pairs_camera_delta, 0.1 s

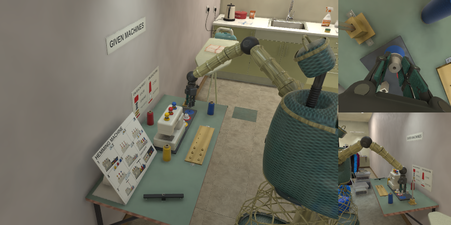R 168 -73 2162, -2 84 54, 41 49 -76, 30. Base. Camera 1933, 2 -84 -54

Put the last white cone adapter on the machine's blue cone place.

position x=+0 y=+6 z=+3 rotation rx=+0.0 ry=+0.0 rz=+0.0 grip=-30 | base forward=+0 left=+0 turn_left=+0.0
